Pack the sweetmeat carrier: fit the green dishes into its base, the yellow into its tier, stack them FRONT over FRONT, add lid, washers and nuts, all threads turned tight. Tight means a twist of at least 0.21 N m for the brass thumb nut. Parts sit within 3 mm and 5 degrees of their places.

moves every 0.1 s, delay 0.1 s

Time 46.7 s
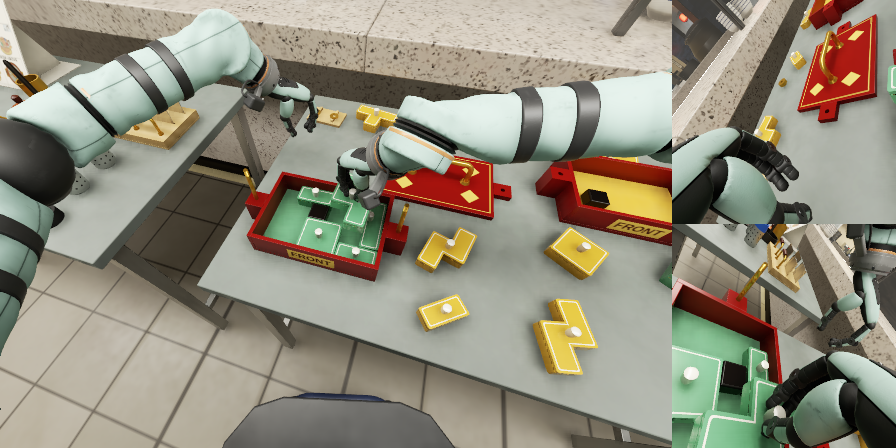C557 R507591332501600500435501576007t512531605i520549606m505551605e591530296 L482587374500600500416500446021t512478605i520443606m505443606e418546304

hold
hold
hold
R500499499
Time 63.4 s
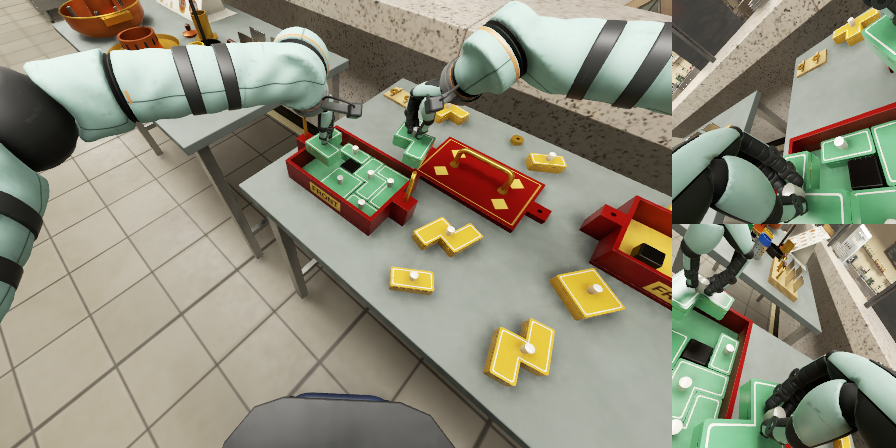C557 R539581363500600500466500594007t513530605i520548605m505550605e601527290 L495587367500600500487500401006t513471605i521453606m505451605e427535306

L500498498 B501500511
hold
hold
hold
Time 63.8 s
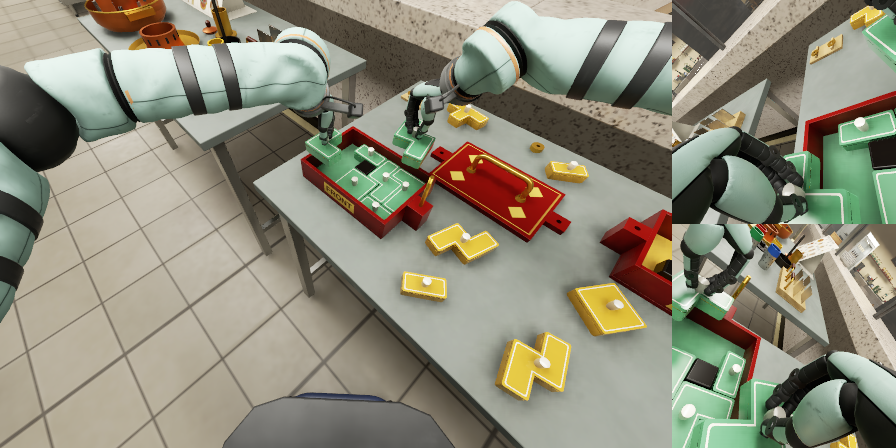C557 R539581363500600500466500594007t513530605i520548605m505550605e601527289 L495587367500600500488500401006t513471605i521453606m505451605e427535306

L499498499
hold
hold
hold
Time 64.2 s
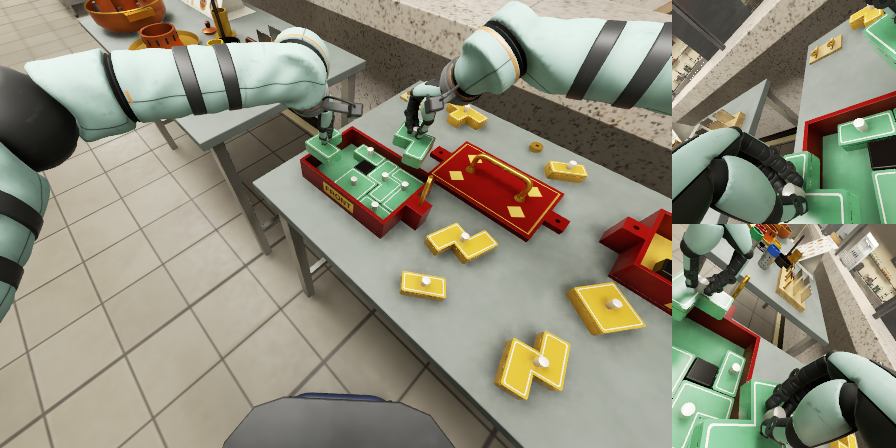C557 R539581363500600500466500594007t513530605i520548605m505550605e601527290 L495587367500600500488500401006t513471605i521453606m505451605e427535306

L494497494500501500500
R499498499 L486495489500502500500
R493500501500501500500 L477494483500504500500
R485502504500503500500 L470494477500506500500
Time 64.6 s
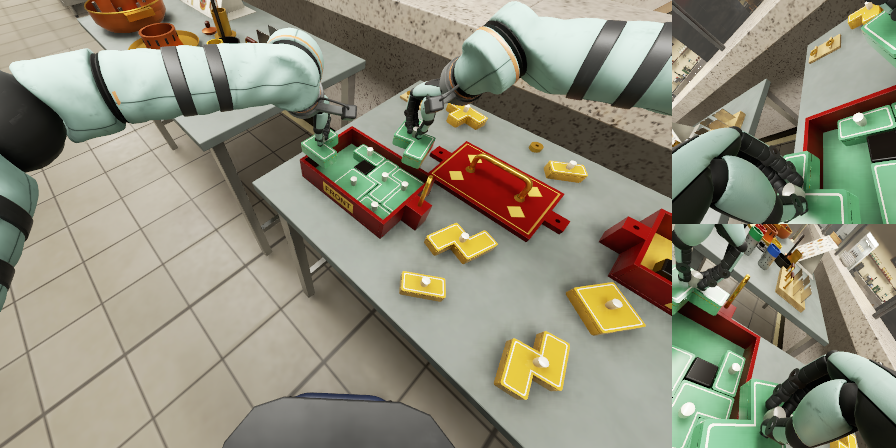C557 R539581363500600500466500594007t513530605i520548605m505550605e600527290 L492586365500600500487500401006t513471605i521453606m505451605e423534305

R475505509500505500500 L463497473500507500500
R467508513500507500500 L458502470499507500500
R460511516500508499500 L462509473499506500500
R455512517500509499500 L470516478500505500500
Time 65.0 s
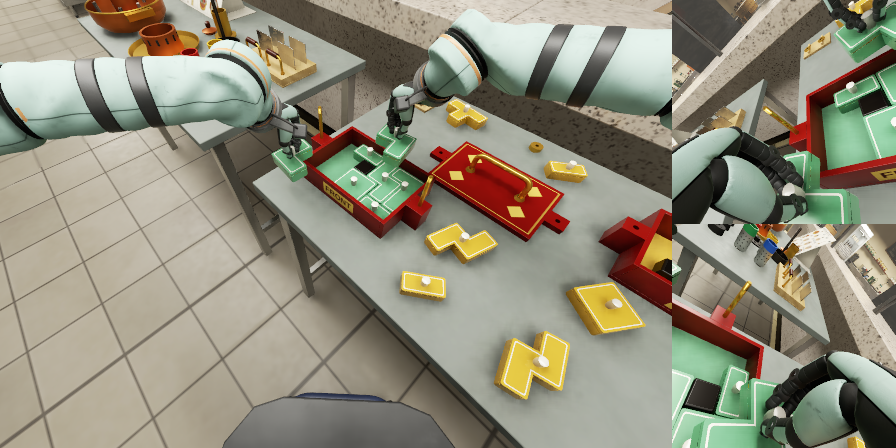C557 R529584367500600499473501596007t513530605i520548605m505550605e591528296 L477586354500600501477501403006t513471605i521453606m505451605e405533297

R458512516500509500500 L480516485500504500500i499504499m500504498
R465510514501508500500 L488511490499502500500
R475506510501506500500 L495505494
R484503506501504500500
